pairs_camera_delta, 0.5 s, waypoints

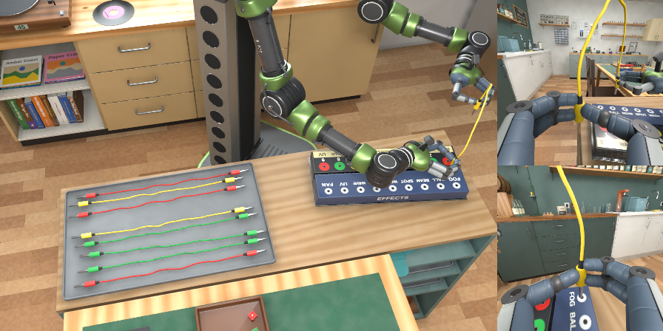R 582 -12 1376, 99 13 7, -6 77 -64, 4, tips 0 -9 126, 12 12 131, -12 12 131. L 682 -180 1457, 13 85 -51, -99 14 -2, 3, tips 0 9 125, 12 -11 131, -12 -12 130. Base. Camera 1269, 0 -59 -81

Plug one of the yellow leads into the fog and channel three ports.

R: position x=+41 y=+30 z=+38 rotation rx=-2.7 ry=+0.1 rz=-0.7 grip=-4 thumb thumb_x=+0 thumb_y=+13 thumb_z=-9 index index_x=+0 index_y=-14 index_z=-9 middle middle_x=+0 middle_y=-14 middle_z=-8 | L: position x=+0 y=+0 z=+0 grip=-3 thumb thumb_x=+0 thumb_y=-16 thumb_z=-12 index index_x=+0 index_y=+17 index_z=-10 middle middle_x=+0 middle_y=+17 middle_z=-11 | base forward=+0 left=+0 turn_left=+0.0
